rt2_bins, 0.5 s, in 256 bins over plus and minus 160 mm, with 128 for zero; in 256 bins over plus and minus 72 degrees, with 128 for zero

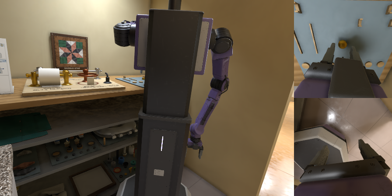R 199 -242 420, 0 0 -100, 0 -100 0, 94. L 683 193 931, 15 9 -99, 57 -82 1, 50. Base. Camera -774 35 1082, 96 7 -27, 10 -99 7

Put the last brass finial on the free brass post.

0 128 128 128 128 128 128 0 129 128 92 129 128 129 120 128 128 128
